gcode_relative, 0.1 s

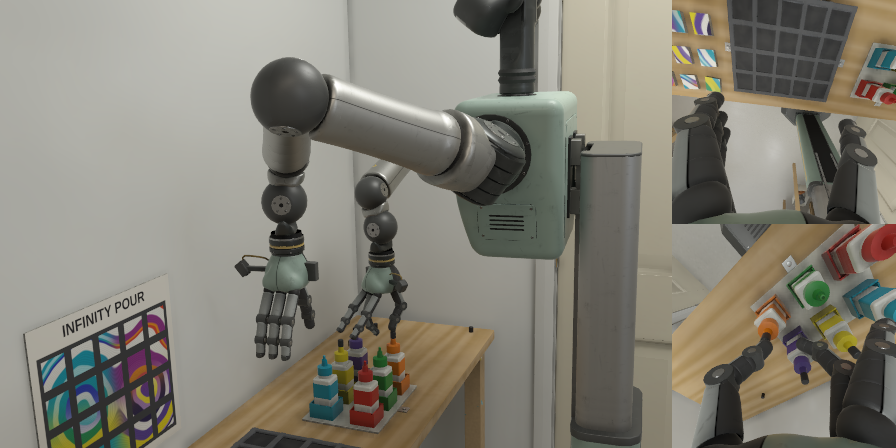R 377 -176 987, -1 0 -100, 59 80 0, 27, tips 0 -23 145, 23 98 134, 0 22 147, -23 102 129. L 392 275 1125, 0 0 -100, 0 -100 0, 126, tips 0 76 145, 23 -74 147, 0 -74 147, -23 -74 147. Base. Camera -159 1394 1575, 37 -91 -20, -93 -37 -4

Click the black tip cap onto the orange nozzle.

T1 G91 G1 X-0.4 Y-0.2 Z-1.3 A0.0 B0.0 C0.0 S28.1
